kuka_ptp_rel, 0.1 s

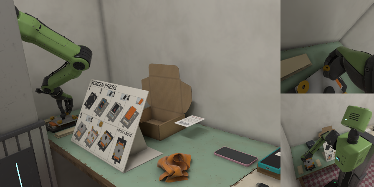R joints -34 49 106 -67 101, 271 -488 49, 2 -3 -100, 33 -94 4, 17, tips 13 32 123, 24 64 125, 7 65 124, -10 40 61. Torso joints 790. Base. Camera -1096 345 528, 66 -70 -26, -74 -66 -10

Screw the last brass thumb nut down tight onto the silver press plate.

PTP_REL {A1 5.33, A2 -3.10, A3 -2.47, A4 -9.05, A5 5.02}
GRIP(2.2)
SET_thumb({thumb_x 0.0, thumb_y 1.9, thumb_z -0.9})
SET_middle({middle_x 0.0, middle_y -1.2, middle_z -0.1})
